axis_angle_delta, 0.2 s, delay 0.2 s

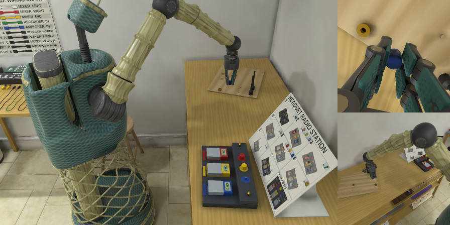R 822 -124 81, 0 0 -100, 87 -49 0, 18. Base. Camera -113 -1327 901, 33 75 -57, 90 -43 -5

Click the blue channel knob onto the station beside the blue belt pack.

position: -5.9 -9.9 0.8; rotation: -0.06 0.04 -1.00 3.4; gripper: 0.9
base: 0.0 0.0 0.0
